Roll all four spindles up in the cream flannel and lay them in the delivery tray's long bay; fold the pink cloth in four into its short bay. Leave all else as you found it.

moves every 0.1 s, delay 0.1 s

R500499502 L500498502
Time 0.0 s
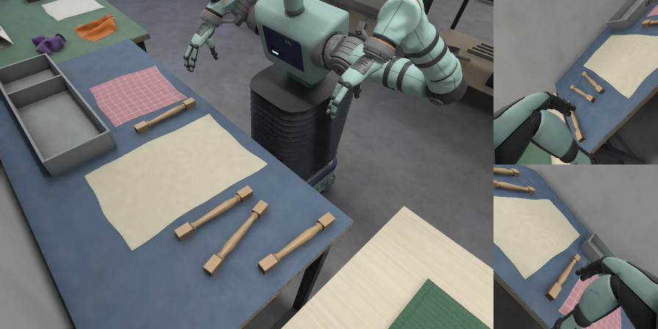C549 R468634473500600500425500434081t513490603i518589604m503590605e442582550 L558614395500600500575500566081t513510603i518411604m503410605e630619420

R501496502 L501496502
R501491502e502493501 L502491503e501492502
R501485502499500501500e504486502 L502485503499500501500e504484504
R502480503e506480503 L502479503e506476505
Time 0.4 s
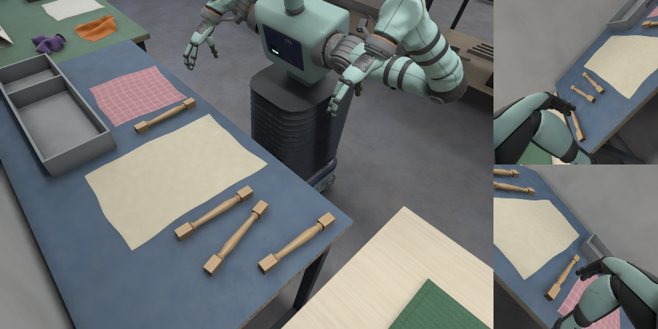C549 R468631473499600500425499434081t513490603i518589604m503590605e443579551 L558611396499600500575501566081t513510603i518411604m503410605e630616421

R502476503e507477504 L502476504e505471506
R501473502e507477505 L501473503e503469505
R499477501e506479504 L500476501e503472504
R499479501e506479503 L499478501e504473504
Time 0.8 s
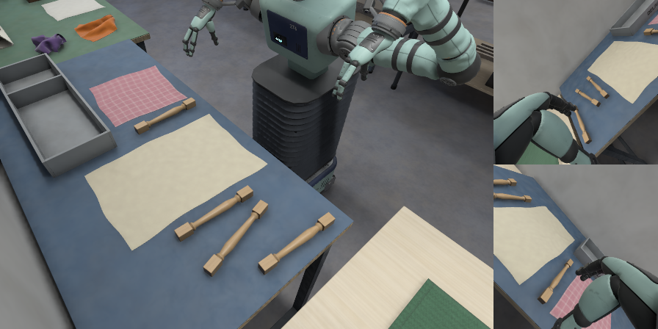C549 R468620474499600500425499434081t513490603i518589604m503590605e446568553 L559600396499600500575501566081t513510603i518411604m503410605e632603423

R500478501e506478503 L499478501e504472505
R500479502e506479503 L500478502e505472506
R500481502e505481502 L501480502e505474505
R500480501e505480502 L500479502e504474505
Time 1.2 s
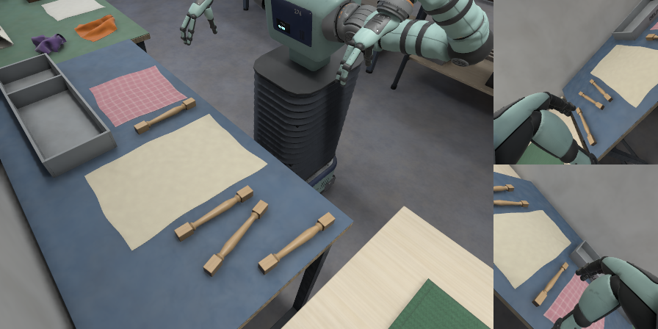C549 R468611474499600500424499434081t513490603i518589604m503590605e449558555 L559591396499600500575501566081t513510603i518411604m503410605e634591425

R500480501e505480502 L500480501e504473505
R499480501e505480502 L500480501e504473505
R499479501e505479502 L500478502e503472505
R500480502e505479502 L500478502e503472505
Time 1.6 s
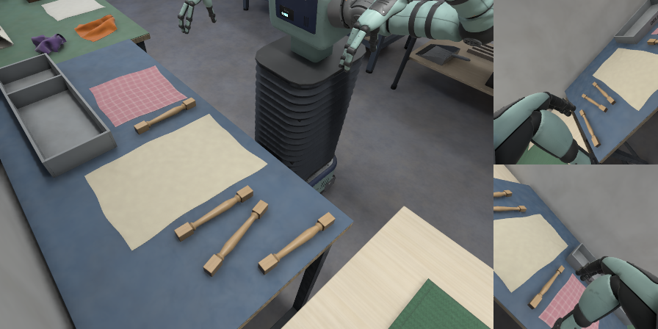C549 R468602474499600500425499434081t513490603i518589604m503590605e452548556 L559582396499600500575501566081t513510603i518411604m503410605e636579428

R500479502e505479502 L499478502e503471505
R500478501e505479501 L499478501e502471505
R500479501e505479501 L500479501e502471505
R499480501e505480501 L500479501e502472505
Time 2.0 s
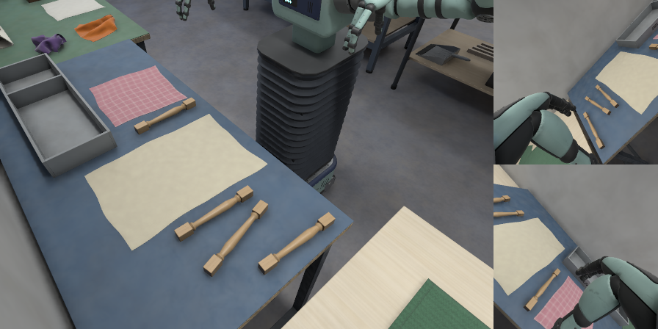C549 R468593474499600500425499434081t513490603i518589604m503590605e454539557 L558573396499600500575501566081t513510603i518411604m503410605e637566430

R499481501e504481501 L500480501500500500500e502473504
R499482501500500499500e504481500 L499482501e502473504
R499485501e503482499 L499484501500500500500e503474504
R500490501e502487499 L500489501e502482503
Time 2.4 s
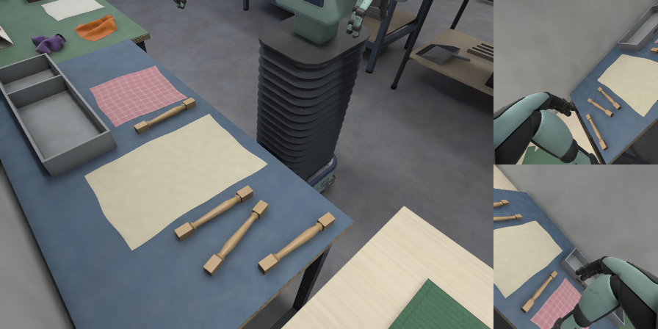C549 R468586473500600500425500434081t513490603i518589604m503590605e456530558 L558566396500600500575500566081t513510603i518411604m503410605e638554432

R500495501 Le500492501
hold
L499497501500500500500
hold
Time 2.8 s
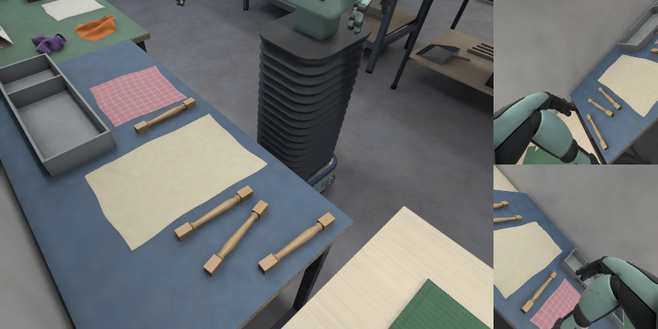C549 R468585473500600500425500434081t513490603i518589604m503590605e456529558 L558565395500600500575500566081t513510603i518411604m503410605e639552432

hold
hold
B503503500
B511509499
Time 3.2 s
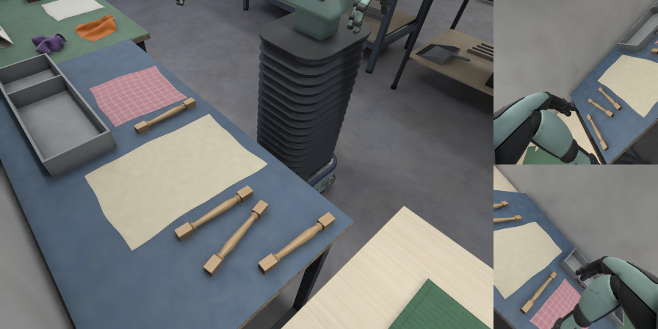C549 R468585473500600499425500434081t513490603i518589604m503590605e456528557 L558564395500600500575500566081t513510603i518411604m503410605e639552432

B521516499
R498500495501500500500 B530523498
B538529498
B543534498
